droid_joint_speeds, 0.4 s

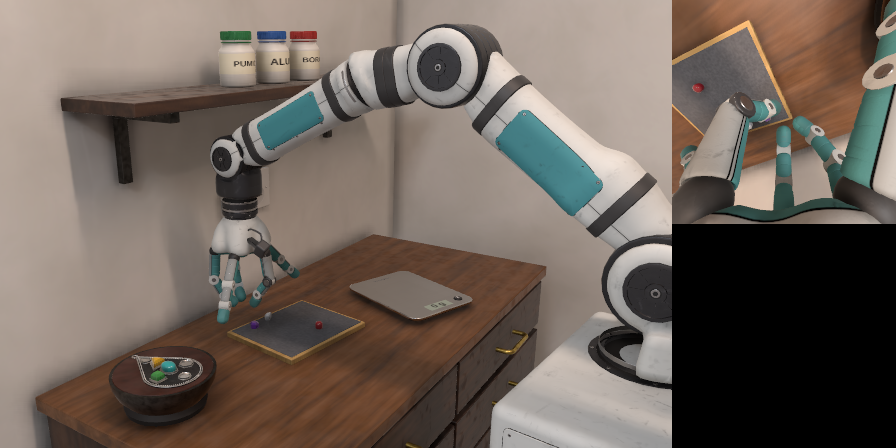R joints -7 43 74 0 63 -7, 704 76 98, 0 0 -100, 97 23 0, 22, tips 0 -19 146, 113 -37 129, 11 15 147, -11 15 147, -112 -36 130. Torso joints 623. Base. Camera -101 784 540, 62 -74 -28, -77 -64 -1

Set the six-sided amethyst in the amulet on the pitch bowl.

[0.18, 0.36, -0.32, 0.00, -0.05, 0.14, 0.86, 0.000, 0.000, 0.000, 0.000, 0.000, 0.000, 0.000, 0.000, 0.000, 0.000, 0.000, 0.000, 0.000, 0.000, 0.000, 0.000, 0.000, 0.000, 0.000]
